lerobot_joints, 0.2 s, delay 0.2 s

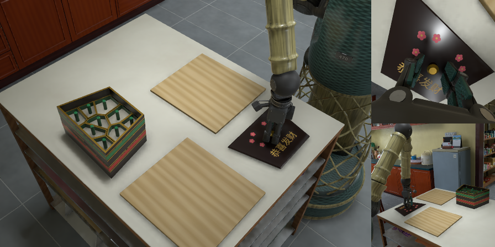R joints 144 7 24 126 -43 -29 129, 564 -71 36, -1 0 -100, -96 -29 1, 52. Torso joints 568. Base. Camera 1444 212 1049, -54 -40 -74, -60 80 0
{"j1.pos": 143.8, "j2.pos": 6.9, "j3.pos": 24.4, "j4.pos": 126.3, "j5.pos": -42.5, "j6.pos": -29.3, "j7.pos": 128.6, "grip.pos": 46, "t1.pos": 568.3, "forward.pos": 0.0, "left.pos": 0.0, "turn_left.pos": 0.0}

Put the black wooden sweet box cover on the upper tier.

{"j1.pos": 143.9, "j2.pos": 6.5, "j3.pos": 24.3, "j4.pos": 126.3, "j5.pos": -42.7, "j6.pos": -29.1, "j7.pos": 128.5, "grip.pos": 12, "t1.pos": 568.3, "forward.pos": 0.1, "left.pos": 0.0, "turn_left.pos": 0.0}
